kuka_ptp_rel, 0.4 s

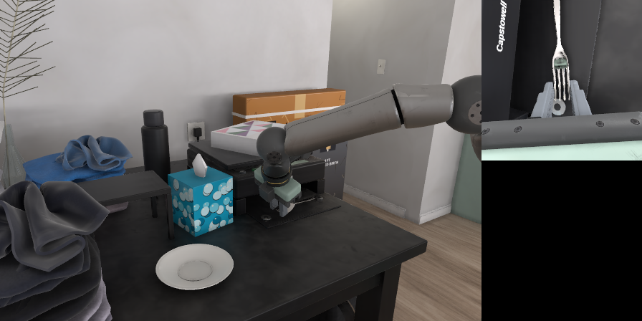R joints 35 33 -13 80 -24 68 133, 383 -482 31, -34 -35 -87, -22 93 -29, 23. Torso joints 385. Camera 877 173 414, -48 -82 -30, -86 50 0

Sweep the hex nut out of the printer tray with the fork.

PTP_REL {A1 -1.31, A2 -1.78, A3 -0.20, A4 2.86, A5 -0.37, A6 -0.49, A7 1.36}
GRIP(0.3)
